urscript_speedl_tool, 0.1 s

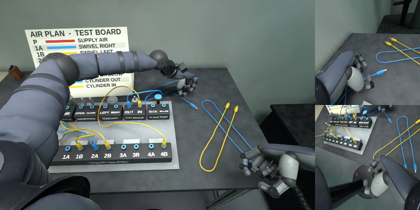R 209 373 95, -64 55 -54, -23 53 82, 13, tips 17 27 107, 18 67 107, 6 43 75, -10 40 66, -21 39 59. L 138 488 492, 24 93 -29, -76 -1 -65, 13, tips 18 -27 106, 17 -67 108, 6 -43 74, -10 -40 66, -21 -39 60. Base. Head 26 49. Camera 526, 0 75 66, 100 0 0

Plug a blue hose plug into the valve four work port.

speedl(in_tool([0.000, 0.000, 0.000, 0.00, 0.00, 0.00]), a=5) # right
rq_move(221) # right
set_thumb([0.000, 0.000, 0.000]) # right
set_index([0.000, 0.000, 0.000]) # right
set_middle([0.000, 0.000, 0.000]) # right
set_ring([0.000, 0.000, 0.000]) # right
set_little([0.000, 0.000, 0.000]) # right
speedl(in_tool([-0.004, -0.001, 0.006, 0.02, -0.04, 0.02]), a=5) # left
rq_move(221) # left
set_thumb([0.000, 0.000, 0.000]) # left
set_index([0.000, 0.000, 0.000]) # left
set_middle([0.000, 0.000, 0.000]) # left
set_ring([0.000, 0.000, 0.000]) # left
set_little([0.000, 0.000, 0.000]) # left
set_base([0.000, 0.000, 0.00])
set_head([0.00, 0.00])
